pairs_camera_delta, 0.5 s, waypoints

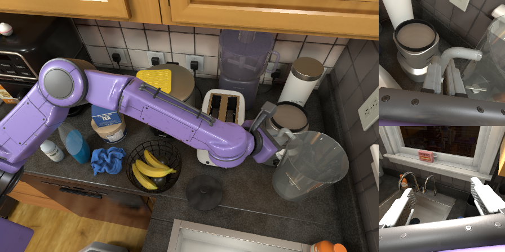R -147 565 -22, 95 -13 29, 30 67 -68, 94. L 235 32 614, 76 -3 65, 46 73 -51, 11. Camera 815, -4 -58 -81

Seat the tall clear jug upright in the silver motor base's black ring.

R: position x=-1 y=+0 z=+0 | L: position x=-1 y=-131 z=+32 rotation rx=-1.5 ry=-12.1 rz=-19.2 grip=-11
